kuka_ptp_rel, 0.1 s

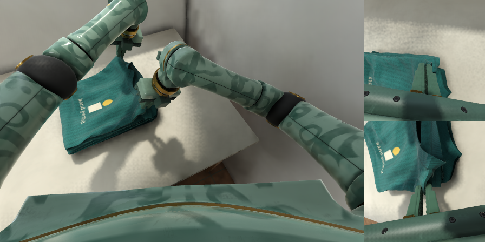R joints 62 11 -65 109 85 -96 90, 418 99 922, 11 55 -83, 38 -79 -47, 8. L joints 80 8 -61 51 75 -131 -82, 664 217 928, 18 50 -85, 39 -83 -40, 2. Torso joints 293. Base. Camera 148 -3 1309, 46 -2 -89, -5 -100 0

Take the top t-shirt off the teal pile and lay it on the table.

R: PTP_REL {A1 0.05, A2 0.06, A3 0.03, A4 0.15, A5 0.08, A6 -0.06, A7 0.30}
R: GRIP(8.2)
L: PTP_REL {A1 0.12, A2 -0.14, A3 -0.04, A4 -0.33, A5 -0.12, A6 0.22, A7 -0.22}
L: GRIP(0.0)
